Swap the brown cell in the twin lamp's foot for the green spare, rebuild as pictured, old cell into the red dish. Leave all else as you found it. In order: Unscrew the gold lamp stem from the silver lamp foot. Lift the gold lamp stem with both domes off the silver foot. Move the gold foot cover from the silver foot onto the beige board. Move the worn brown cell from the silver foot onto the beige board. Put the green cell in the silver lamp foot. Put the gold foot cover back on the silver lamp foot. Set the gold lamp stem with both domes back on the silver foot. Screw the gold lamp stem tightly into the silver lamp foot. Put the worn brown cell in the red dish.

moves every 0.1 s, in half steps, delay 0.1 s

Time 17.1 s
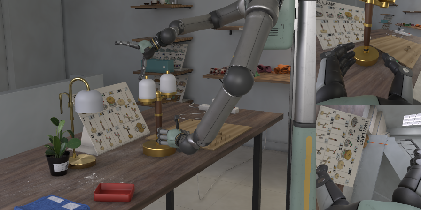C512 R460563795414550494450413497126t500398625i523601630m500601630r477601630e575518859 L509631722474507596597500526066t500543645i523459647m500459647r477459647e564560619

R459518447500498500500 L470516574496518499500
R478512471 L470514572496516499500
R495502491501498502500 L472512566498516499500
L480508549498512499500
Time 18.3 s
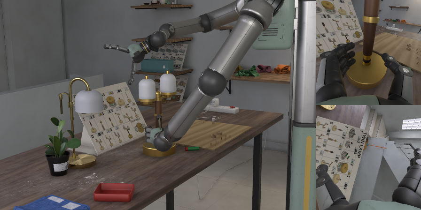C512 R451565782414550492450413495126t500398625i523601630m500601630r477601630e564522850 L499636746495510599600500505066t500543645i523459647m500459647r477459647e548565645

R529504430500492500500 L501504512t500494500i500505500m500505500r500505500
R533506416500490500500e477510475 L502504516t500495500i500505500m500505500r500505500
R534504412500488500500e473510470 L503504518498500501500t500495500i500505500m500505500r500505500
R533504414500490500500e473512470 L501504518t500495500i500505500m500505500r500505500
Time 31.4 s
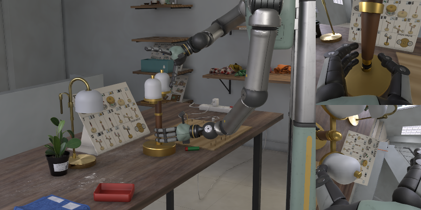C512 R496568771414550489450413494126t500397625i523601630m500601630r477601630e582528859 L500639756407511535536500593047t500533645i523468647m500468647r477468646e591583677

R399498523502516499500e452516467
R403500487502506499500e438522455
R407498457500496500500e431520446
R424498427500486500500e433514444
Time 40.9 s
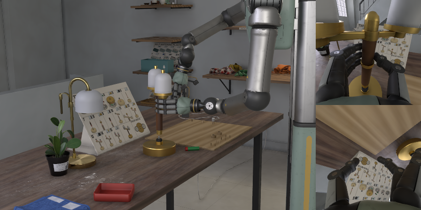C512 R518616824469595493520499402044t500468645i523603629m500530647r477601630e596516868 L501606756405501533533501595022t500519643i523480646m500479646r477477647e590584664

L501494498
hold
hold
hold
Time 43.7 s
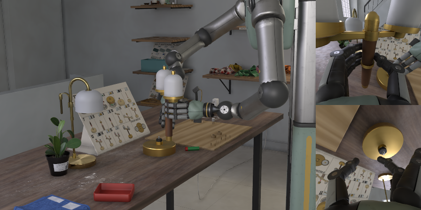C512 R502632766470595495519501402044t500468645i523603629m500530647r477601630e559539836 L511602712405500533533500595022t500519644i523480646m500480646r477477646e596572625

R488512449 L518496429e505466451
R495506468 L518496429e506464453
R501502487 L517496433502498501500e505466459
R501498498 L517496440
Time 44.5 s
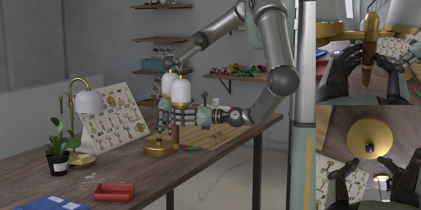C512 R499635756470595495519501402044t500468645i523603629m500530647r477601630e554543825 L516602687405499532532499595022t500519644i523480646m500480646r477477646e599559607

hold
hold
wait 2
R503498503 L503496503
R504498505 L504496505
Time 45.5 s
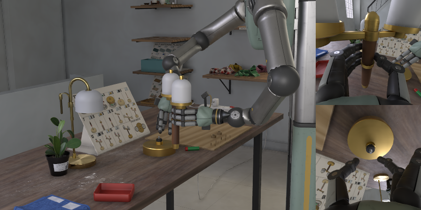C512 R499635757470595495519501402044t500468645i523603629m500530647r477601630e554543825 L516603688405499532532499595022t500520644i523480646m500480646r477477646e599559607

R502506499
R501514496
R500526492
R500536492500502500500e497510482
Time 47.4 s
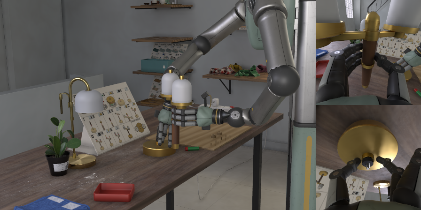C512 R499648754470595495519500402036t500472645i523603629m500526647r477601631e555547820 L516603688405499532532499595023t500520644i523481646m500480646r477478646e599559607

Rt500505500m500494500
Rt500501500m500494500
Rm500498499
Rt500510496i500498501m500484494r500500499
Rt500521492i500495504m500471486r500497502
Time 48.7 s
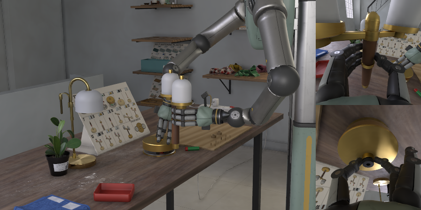C512 R499642754470595495519501402025t500478644i523588640m500520646r477589640e554546821 L516603688405499532532499595023t500520644i523481646m500480646r477478646e599559607

R502444501i500495503
R502446499t500524489i500499500
R502454501e489480507
R502464501i500500499e491484505
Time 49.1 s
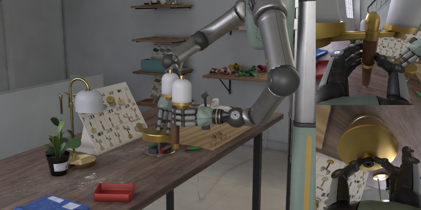C512 R499631754470595495519500402024t500478644i523585642m500520646r477589640e553542824 L516603688405499532532499595023t500520644i523481646m500480646r477478646e599559607

R502478501500500500500i500496502e494490502
R502488499i500494503e496494499
R502494501i500494503
hold
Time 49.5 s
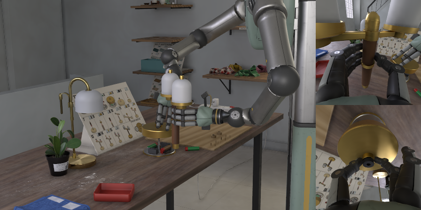C512 R499627754470595495519500402024t500478644i523582643m500520646r477589640e552540825 L516603688405499532532499595023t500520644i523481646m500480646r477478646e599559607

hold
R511496511500502500500
R519496526500506500500
R533496545498510501500
R546496562498512501500
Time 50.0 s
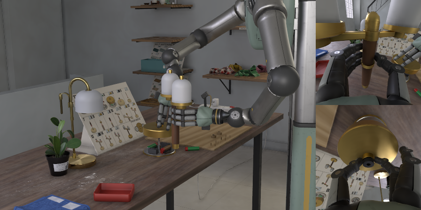C512 R500627757470595495517501401024t500478644i523579645m500520646r477589640e553540827 L516603688405499532532499595023t500520644i523481646m500480646r477478646e599559607

R553498575500514500500
R554498578500518500500
R555504574500518500500
R553508573501516502500
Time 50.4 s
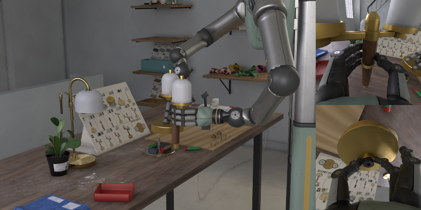C512 R511628772469595498506500400024t500478644i523579645m500520646r477589640e563539840 L516603688405499532532499595023t500520644i523481646m500480646r477478646e599559607

R552516571500514500500e555486551
R547522568500514500500e551486544
R546528562500514500500e552490538
R542532557500514500500
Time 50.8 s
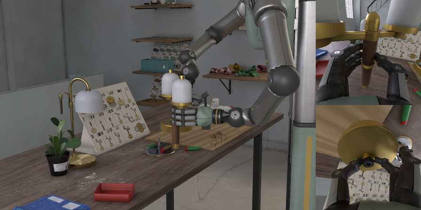C512 R521632788469595502494500400024t500478644i523579645m500520646r477589640e576537851 L516603688405499532532499595023t500520644i523481646m500480646r477478646e599559607

R535532546500510500500
R528532536500508500500
R518530522
R511528511500502500500
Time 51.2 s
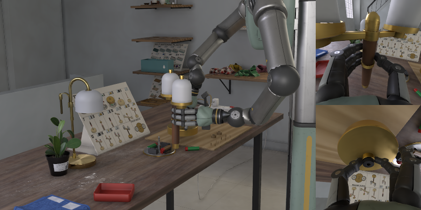C512 R528639798470595504485500401024t500478644i523579645m500520646r477589640e585536856 L516603688405499532532499595023t500520644i523481646m500480646r477478646e599559607

R505526505
R502522499
R502514499
R504510499t500518493i500499500m500471487
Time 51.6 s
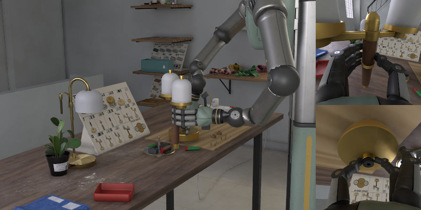C512 R529646800470595505485500401024t500478644i523579645m500520646r477589640e586538855 L516603688405499532532499595023t500520644i523481646m500480646r477478646e599559607

Rt500506498m500490497
Rt500499500i500501500m500500501
Ri500501500m500501500
hold
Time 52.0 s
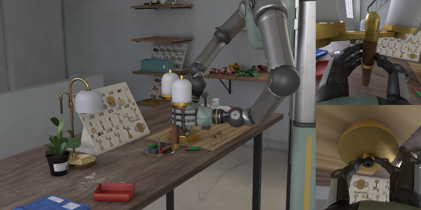C512 R529647800470595504485500401028t500476644i523579645m500522647r477589640e586539855 L516603688405499532532499595023t500520644i523481646m500480646r477478646e599559607

Rt500500499m500501500
Rt500498500m500503500
Rt500493500i500508496m500508500r500504497
Rt500491500i500514492m500509500r500509493
Rt500494501i500514492m500509500
Ri500513491m500507500r500507495
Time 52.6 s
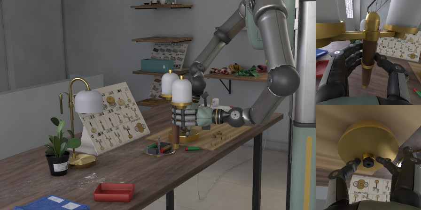C512 R529647800470595505485500401040t500470644i523588640m500528646r477592638e586539855 L516603688405499532532499595023t500520644i523481646m500480646r477478646e599559607

Ri500510492m500505500
Ri500508493r500504497
R500490500t500504499m500495499r500506495
R500478500t500510498i500499501m500483497r500503498
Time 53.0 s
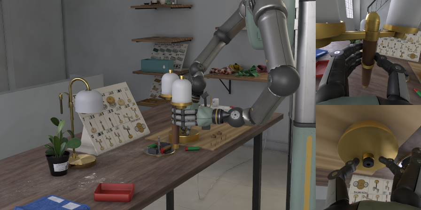C512 R529647800470595505485500401047t500469645i523600631m500533646r477597634e586539855 L516603688405499532532499595023t500520644i523481646m500480646r477478646e599559607

R500460500t500518495i500495504m500472492r500499501
R498448494500498500500t500517495i500494505m500475492r500493505
R488448478498488501500t500498501i500504497m500507503r500503497
R477458461498478499500t500495503m500513506e464486491
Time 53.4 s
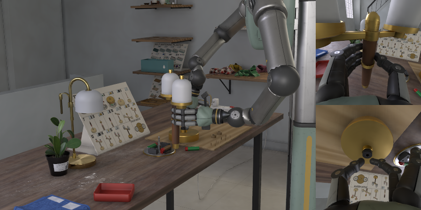C512 R528638799469595504487500401007t500484641i523596634m500508639r477596635e586536857 L516603688405499532532499595023t500520644i523481646m500480646r477478646e599559607

R465472441496468495500t500495503m500509506
R453480428496460495500t500497502m500503502
R450486422496458495500t500499501
R451486420496458495500
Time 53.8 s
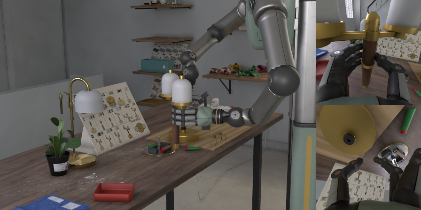C512 R520633785472596494512497401025t500478644i523603629m500520646r477602629e577535853 L516603688405499532532499595023t500520644i523481646m500480646r477478646e599559607

R455488425496458495500
R460488436497464497500
R471490454497474497500
R484494471498484499500
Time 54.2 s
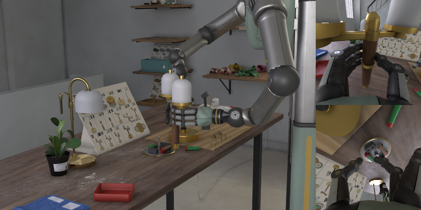C512 R510630769479597485540494408026t500477645i523603629m500521646r477602629e564536842 L516603688405499532532499595023t500520644i523481646m500480646r477478646e599559607

R494496487498492501500
hold
hold
hold
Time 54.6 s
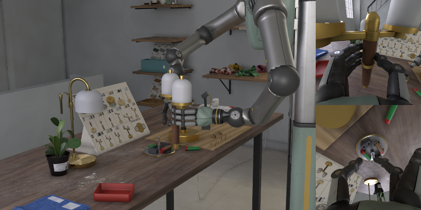C512 R509630767480596483545493411026t500477645i523603629m500521646r477602629e561536839 L516603688405499532532499595023t500520644i523481646m500480646r477478646e599559607

hold
R502504493501494502500
R502510485501484504500
R502518470502472508500
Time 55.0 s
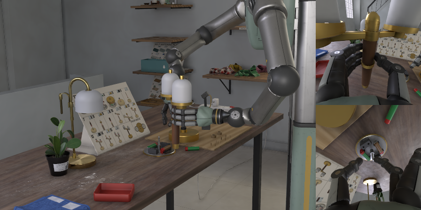C512 R509631766480596482548494412026t500477645i523603629m500521646r477602629e561537839 L516603688405499532532499595023t500520644i523481646m500480646r477478646e599559607

R503524458502460514500e487506481
R501526452502456516500
R500524454502456514500
R503520466501468510500
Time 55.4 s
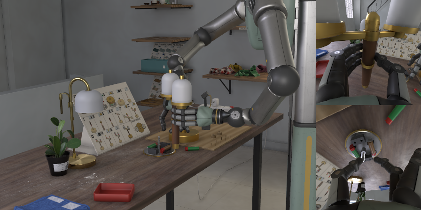C512 R508636756477595478571501430026t500477645i523603629m500521646r477602629e558538835 L516603688405499532532499595023t500520644i523481646m500480646r477478646e599559607

R502512479500480508500
R502504493501490504500
hold
hold
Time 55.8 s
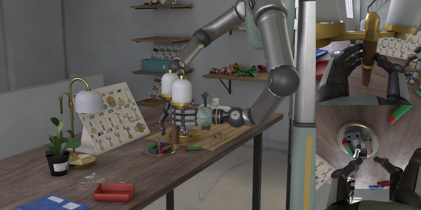C512 R508639752476594476580505441026t500477645i523603629m500521646r477602629e557540832 L516603688405499532532499595023t500520644i523481646m500480646r477478646e599559607

hold
R502504499
R502512499
R502524499498498501500
R502532501
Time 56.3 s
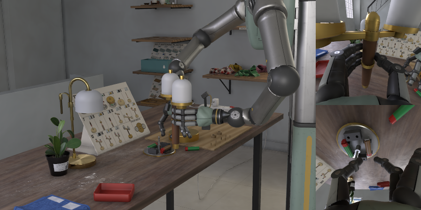C512 R508641752476594475580505441026t500477645i523603629m500521646r477602629e557540832 L516603688405499532532499595023t500520644i523481646m500480646r477478646e599559607

R501536502500498500500
R501534502
R502530501
R502526501
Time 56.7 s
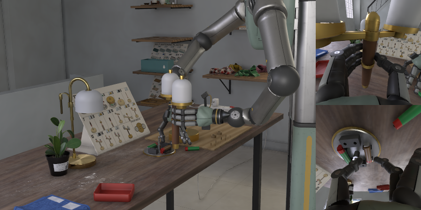C512 R508649752477594475581504442026t500477645i523603629m500521646r477602629e557544829 L516603688405499532532499595023t500520644i523481646m500480646r477478646e599559607

R502522501
R502520501
R502514501
R502508499
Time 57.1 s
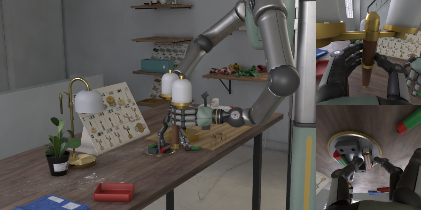C512 R508654752477594475581505442026t500477645i523603629m500521646r477602629e558546827 L516603688405499532532499595023t500520644i523481646m500480646r477478646e599559607

hold
R502500501
Rt500501500m500499500
Rt500505500m500496500
hold
Rm500496500
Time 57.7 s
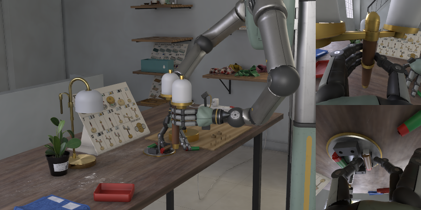C512 R508655752476594475581505442024t500478645i523603629m500520646r477602629e558547827 L516603688405499532532499595023t500520644i523481646m500480646r477478646e599559607

Rt500505500m500496500
Rt500499500m500496500
Rm500496500
Rm500495500
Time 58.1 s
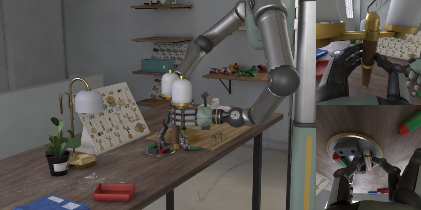C512 R508655752476594475581505442016t500482645i523603629m500516646r477602629e558547827 L516603688405499532532499595023t500520644i523481646m500480646r477478646e599559607

Rt500505499m500496499
Rt500512496i500497502m500489495r500496504
Rt500517493i500494505m500481490r500494505
Rt500517493i500493505m500479489
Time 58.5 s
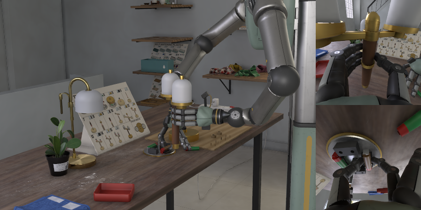C512 R508655752476594475581505442014t500481645i523602630m500513646r477602629e558547827 L516603688405499532532499595023t500520644i523481646m500480646r477478646e599559607

Ri500494505m500478489r500494505
Ri500494505r500494505
Ri500493505r500493505
Rm500479490
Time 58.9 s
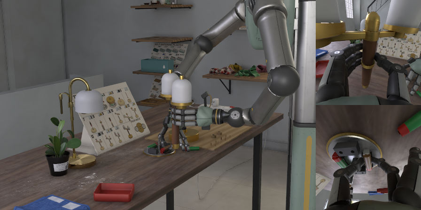C512 R508655752476594475581505442012t500483644i523595636m500512646r477595635e558547827 L516603688405499532532499595023t500520644i523481646m500480646r477478646e599559607

Ri500494504
Ri500494504r500495503
Ri500493504r500494503
Ri500496502r500494503 Lt500473488m500519492
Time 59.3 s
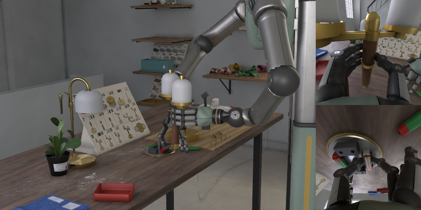C512 R508655752476594475581505442012t500483644i523588640m500513646r477589640e558547827 L516603688405499532532499595023t500520644i523481646m500480646r477478646e599559607

Rr500495503
Ri500498501r500495502
R502492499
R502488499
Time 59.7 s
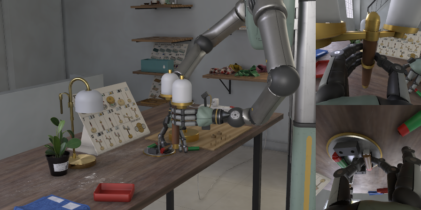C512 R508655752476594475581505442012t500483644i523583643m500513646r477582643e558547827 L516603688405499532532499595023t500521644i523481646m500481646r477478646e599559607

R502478501i500498501r500498501
R501468502
R501456502
R501450504
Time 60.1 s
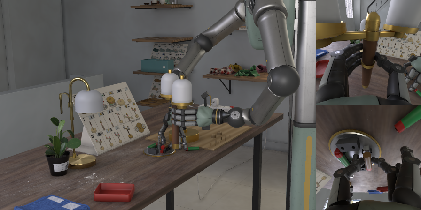C512 R508651752476594475581505442012t500483644i523581644m500513646r477579645e558545828 L516603688405499532532499595023t500521644i523481646m500481646r477478646e599559607

R501444502
R502446501e490472515
R502458501
R502474499
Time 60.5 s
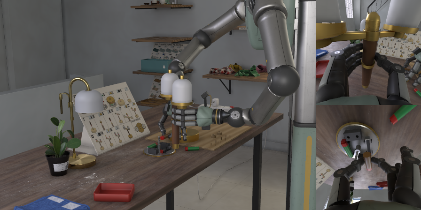C512 R508639752476594475581505442012t500483644i523581644m500513646r477578645e557540832 L516603688405499532532499595023t500521644i523481646m500481646r477478646e599559607

R502486499
hold
hold
R502498501
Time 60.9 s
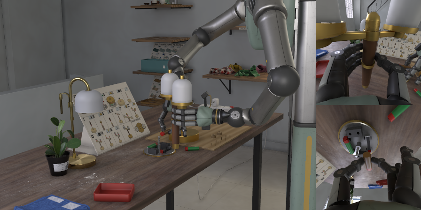C512 R508636752477594475581505442012t500483644i523581644m500513646r477578645e556538833 L516603688405499532532499595023t500521644i523481646m500481646r477478646e599559607

R505498503
R517494510498506501500
R536492517498514501500
R562488531499526498500
R584488542499536496500
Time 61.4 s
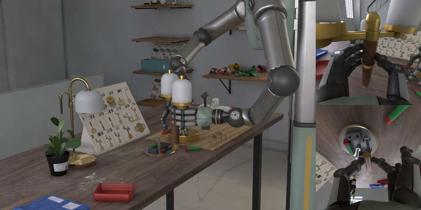C512 R511635754475594475578504438012t500483644i523581644m500513646r477578645e559538836 L516603688405499532532499595023t500521644i523481646m500481646r477478646e599559607

R597492546497540497500
R597498546497540497500
R598506548497542497500e568502546
R596514547496542499500e574500542
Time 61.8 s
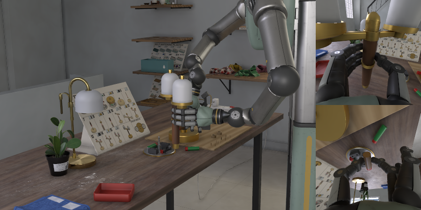C512 R530634764472594482557501418012t500483644i523581644m500513646r477578645e572540847 L516603688405499532532499595023t500521644i523481646m500481646r477478646e599559607

R596524547496542499500
R593530545496540499500
R588536540496536499500
R576538535496530501500
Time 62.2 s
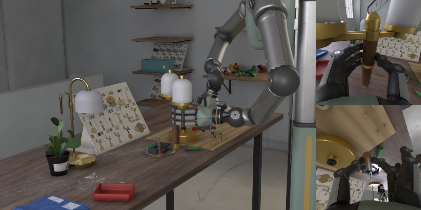C512 R550639774468594488529497404012t500483644i523581644m500513646r477578645e589540856 L516603688405499532532499595023t500521644i523481646m500481646r477478646e599559607

R552536525497522503500
R529534515499512502500
R510532506
R502530499
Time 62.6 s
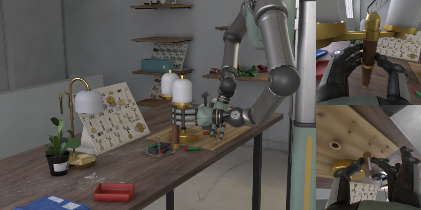C512 R562647780466594492512496401012t500483644i523581644m500513646r477578645e599542858 L517602688405499532532499595023t500521644i523481646m500481646r477478646e599559607

R502530499
R504526499e489512489
R502518499
R502512499t500512496i500499500m500483493
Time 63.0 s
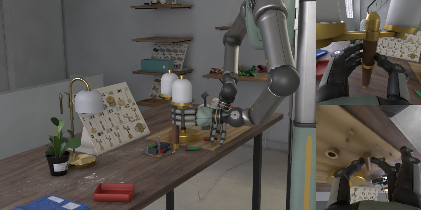C512 R562654780466594492512495401012t500483644i523581644m500513646r477578645e597545855 L516603688405499532532499595023t500521644i523481646m500481646r477478646e599559607

Rt500504499m500494498
Rt500499500i500501500m500501500
Ri500501500
Rt500499500m500501500
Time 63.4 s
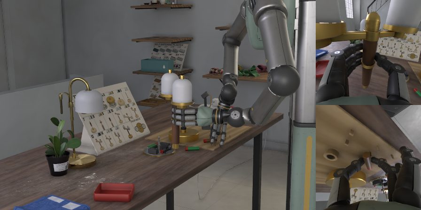C512 R562655780466594492512496401013t500482645i523580644m500513646r477578645e597545855 L516603688405499532532499595023t500521644i523481646m500481646r477478646e599559607

Rm500501500
Rt500497500m500503500
Rt500495500m500504500
Rt500495500
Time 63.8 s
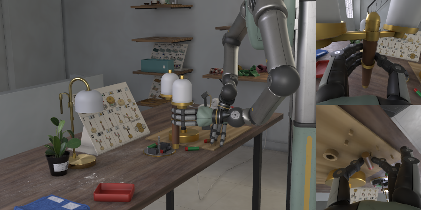C512 R562655780466594492512496401017t500481645i523581644m500515646r477578645e597546855 L516603688405499532532499595023t500521644i523481646m500481646r477478646e599559607

Rt500495500
R502500501500502500500t500495500
R502494501
R502484501
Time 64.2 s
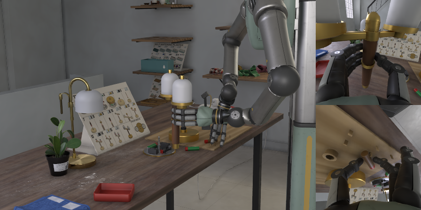C512 R562656780466594492512496401023t500478644i523581644m500518646r477578645e597546854 L516603688405499532532499595023t500521644i523481646m500481646r477478646e599559607

R501468502t500500501i500508495m500502500r500509495
R499456498t500502501i500515491r500515491
R491460488i500516489r500517490
R477472475502500499500r500516489
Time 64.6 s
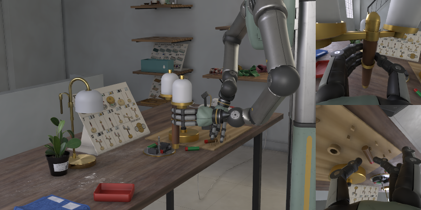C512 R562649780466594492511495401026t500476645i523587641m500520646r477584642e598543857 L516603688405499532532499595023t500521644i523481646m500481646r477478646e599559607

R463484462504500501500i500508493m500501500r500512492
R454494452i500509492
R451500449504500501500r500504497
R451500449i500507494r500502498e458538451
